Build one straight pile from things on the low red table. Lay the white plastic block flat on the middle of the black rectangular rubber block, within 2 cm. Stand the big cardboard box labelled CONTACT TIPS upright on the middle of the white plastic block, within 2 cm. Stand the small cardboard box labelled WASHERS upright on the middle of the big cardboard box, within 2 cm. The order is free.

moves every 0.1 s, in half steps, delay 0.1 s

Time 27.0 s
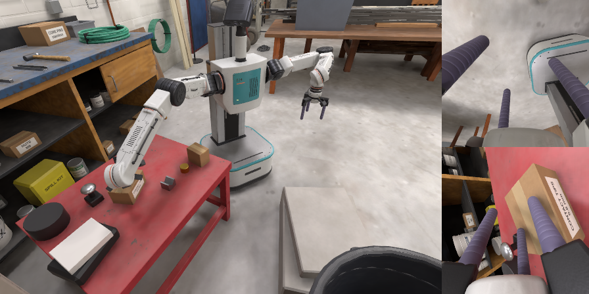C538 R382679434463564568591538514063e443596472 L630677549500600500411500454116e669613639

R533516447498476499500
R543516431497470497500
R549516425497466497500
R552516427497464497500
R557516430497464497500
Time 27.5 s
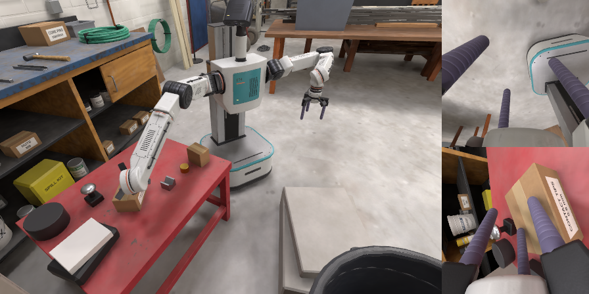C538 R388679423450563560587539532062e452599468 L630678549500600500411500454116e669613639

R562516434497464497500
R568516441497464497500
R575516449496464495500e542476500
R580516460496464495500e543466506
R585516471498464494500e547460511
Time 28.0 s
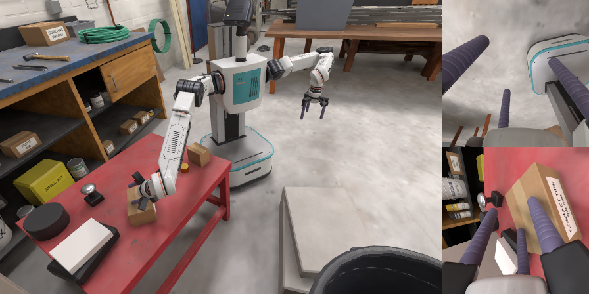C538 R406679404431563537569539561062e465596467 L630678549500600500411500454116e669613639

R587516485499466496500e549454517
R589516499499466496500e546448522
R587516512498466494500
R582516526498466494500
R579516537499466496500
